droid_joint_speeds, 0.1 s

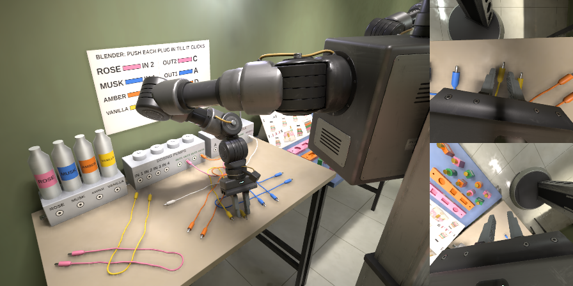R joints 115 25 -106 138 -70 12 -70, 374 -169 249, 0 0 -100, -100 -2 0, 26. L joints 77 54 -124 133 -62 -15 -4, 213 319 15, -33 -8 -94, -22 98 0, 25. Torso joints 794. Camera -393 519 590, 88 -16 -45, -19 -98 -2

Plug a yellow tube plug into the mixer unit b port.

[0.00, 0.00, 0.00, 0.00, 0.00, 0.00, 0.00, 0.76, 0.00, 0.01, 0.00, 0.00, 0.00, 0.01, -0.01, 1.00, 0.000]
